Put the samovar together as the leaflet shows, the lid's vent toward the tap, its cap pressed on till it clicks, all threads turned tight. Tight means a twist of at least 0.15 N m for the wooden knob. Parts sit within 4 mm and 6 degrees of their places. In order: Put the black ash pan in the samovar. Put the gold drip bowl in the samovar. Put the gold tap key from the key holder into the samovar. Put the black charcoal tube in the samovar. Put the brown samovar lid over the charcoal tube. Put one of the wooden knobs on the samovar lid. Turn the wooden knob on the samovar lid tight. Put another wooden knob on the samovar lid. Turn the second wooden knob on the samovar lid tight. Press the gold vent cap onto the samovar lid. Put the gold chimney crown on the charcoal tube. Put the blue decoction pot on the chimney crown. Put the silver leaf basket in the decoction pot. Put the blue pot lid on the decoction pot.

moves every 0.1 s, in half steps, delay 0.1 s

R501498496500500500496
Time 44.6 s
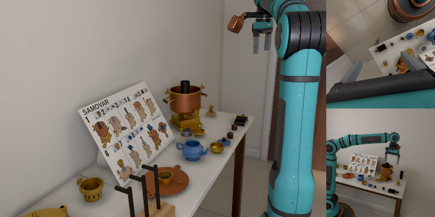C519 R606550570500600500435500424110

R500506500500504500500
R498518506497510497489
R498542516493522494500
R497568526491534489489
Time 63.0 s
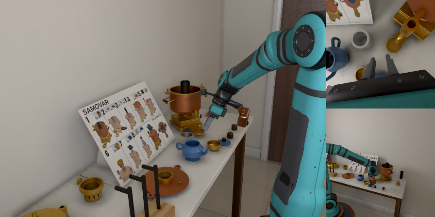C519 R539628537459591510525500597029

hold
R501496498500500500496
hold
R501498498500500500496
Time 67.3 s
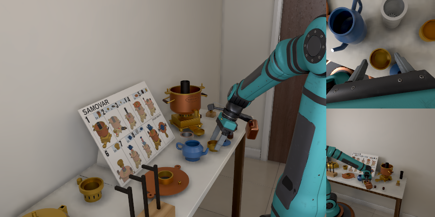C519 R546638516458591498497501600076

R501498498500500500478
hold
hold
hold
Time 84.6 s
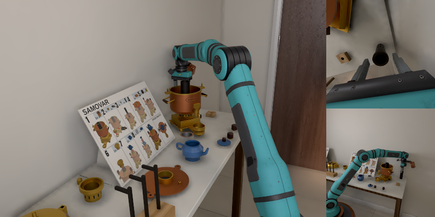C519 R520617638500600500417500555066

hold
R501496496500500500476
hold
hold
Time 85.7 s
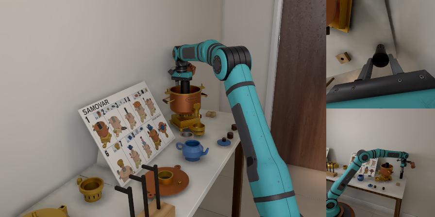C519 R520614638500600500417500555044

R500366461500482500500
R502358438500472500500
R501358419500462500500
R502358411500458500500
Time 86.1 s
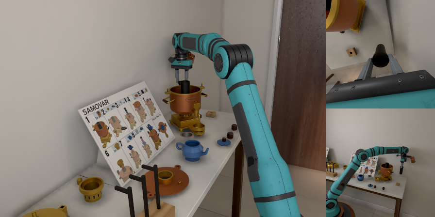C519 R520594632500600500411500546044

R501364405500454500500
R502368401500452500500
R503374391500446500500
R503382383500442500500
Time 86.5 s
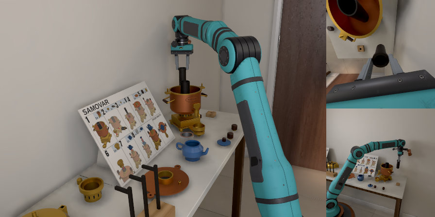C519 R520572616500600500402500521044

R503398370500438500500
R503414362500434500500
R502438366499436502500
R504460381499442502500
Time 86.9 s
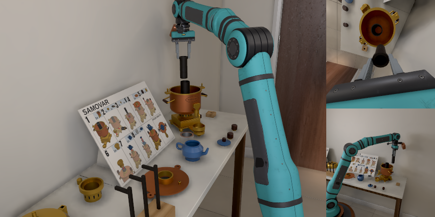C519 R520556596501600500401501486044

R502492418499460502500
R500516454
R501522482
R500516494
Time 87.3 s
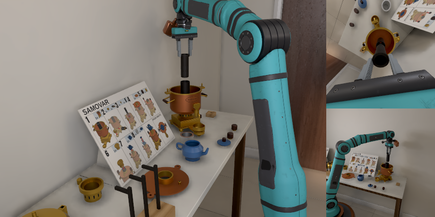C519 R521556583500600500407500464044

hold
hold
hold
hold
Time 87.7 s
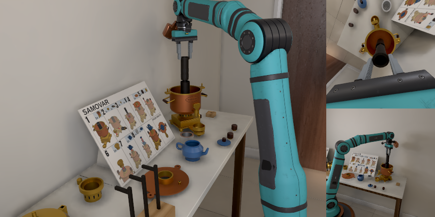C519 R521556583500600500407500464044

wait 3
R503502497499498498500
R503508497
R502516499
R501522498
R501532498
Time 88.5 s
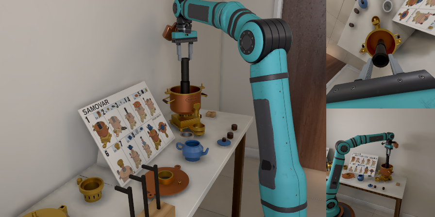C519 R521559583501600499407500463044

R501546496
R501558496
R501564496
R501564496
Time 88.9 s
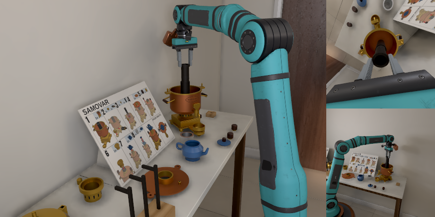C519 R521569583501600499407500463044

R501564498
R501562498
R501558498
R501546498
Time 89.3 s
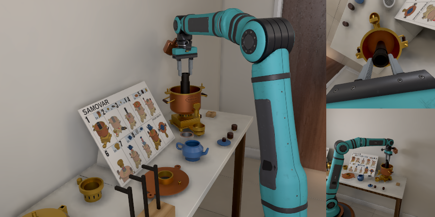C519 R521580583501600499407500463044

R501532496
hold
hold
hold
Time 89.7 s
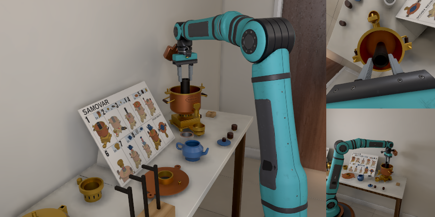C519 R521583583500600499407500463044

R501498498
hold
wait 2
R501498496500500500515
hold
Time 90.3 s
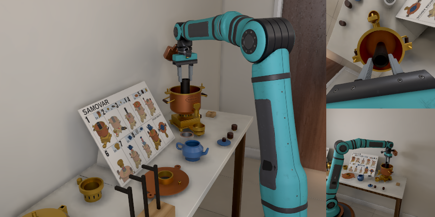C519 R521584583501600499407500463047

hold
R499496498
hold
hold
hold
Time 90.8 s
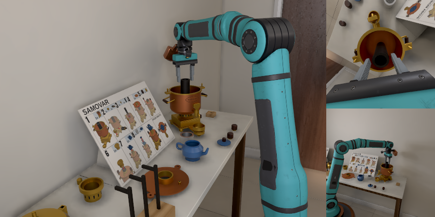C519 R521584583501600499407500463059

hold
R501478498
R500462492
R493452465500494500500
R487460428500488500503
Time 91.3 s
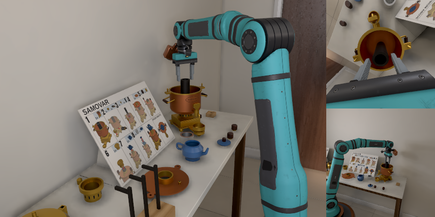C519 R521580582501600499407500463059

R477480388500480500500
R472500362500476500500
R467516348500472500500
R466522343500472500504
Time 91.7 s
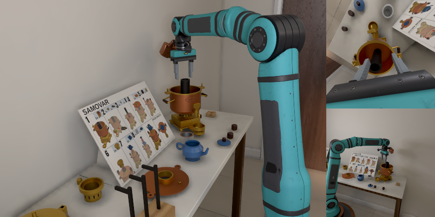C519 R516578562501600499412500452062

R467524342500472500500
R467526342499472502500
R468530344499472502500
R468538344499472502504
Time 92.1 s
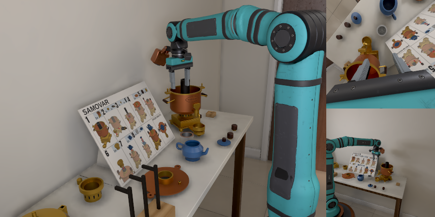C519 R511583537501600500421501438066

R469546348499474502500
R469554350499474502500
R470564355499474502500
R471570357499474502503
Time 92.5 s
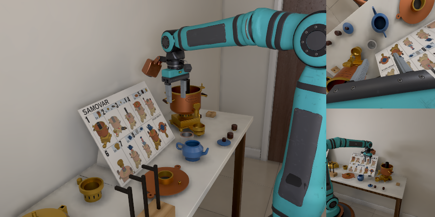C519 R506590516501600500430501428070

R472578360500474500500
R472580362498476501500
R471584363498476501500
R471584365498476501504
